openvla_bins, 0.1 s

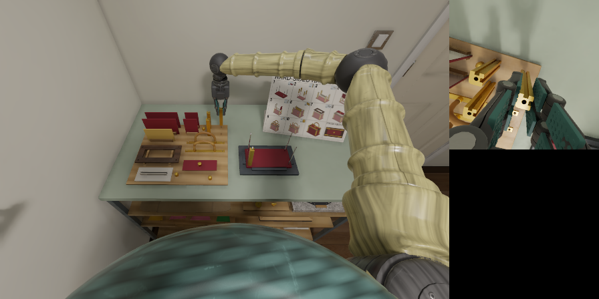R -18 -201 930, 0 63 77, 100 -1 0, 17. Base. Head -10 51. Camera 730, 0 -63 -78

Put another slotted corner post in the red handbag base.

132 121 112 128 134 136 1 128 128 128 128 128
